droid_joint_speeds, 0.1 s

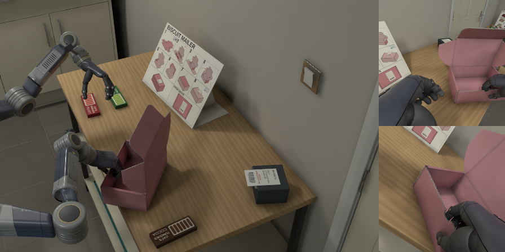R joints 21 86 -86 93 50 -82 74, 547 -27 870, 2 0 -100, 100 0 2, 3, tips 16 53 120, 21 77 125, 4 64 124, -13 69 122, -28 71 110. L joints 29 80 -18 43 75 -105 -8, 604 233 1026, -32 -56 -77, -87 50 -1, 70, tips 15 -4 125, 21 -89 126, 4 -90 125, -13 -90 122, -28 -92 108. Torso joints 454. Base. Camera 299 -1198 2092, 33 68 -65, 90 -44 0

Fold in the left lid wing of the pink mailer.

[0.03, -0.01, 0.00, 0.05, -0.01, -0.02, 0.02, 0.84, 0.008, -0.020, -0.006, 0.000, 0.009, 0.008, 0.000, 0.000, 0.000, 0.001, 0.059, -0.001, -0.006, 0.082, 0.005, 0.00, 0.00, 0.00, 0.00, 0.00, 0.00, 0.00, 0.27, 0.000, 0.000, 0.000, 0.000, 0.000, 0.000, 0.000, 0.000, 0.000, 0.000, 0.000, 0.000, 0.000, 0.000, 0.000, 0.000, 0.000, 0.000, 0.00]
